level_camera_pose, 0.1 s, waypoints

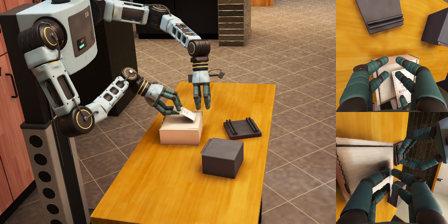R -16 676 1418, 82 56 -13, 55 -83 -8, 0, tips 18 -7 132, 19 5 130, -19 6 130, -19 -7 131. L 82 685 1443, 0 93 -38, -18 -37 -91, 14, tips 18 15 131, 19 -15 131, -19 -15 131, -19 15 131. Base. Camera 791, -3 44 90, 100 8 0
R496669604582556487555417492000t500500500i500500500m500500500r500500500 L520671611500593462482463409014t500500500i500500500m500500500r500500500 B500500500

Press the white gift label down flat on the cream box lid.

R495672604578562489561421492000t500504498i500494497m500496498r500506498 L517672605500592462481462409014i500499500
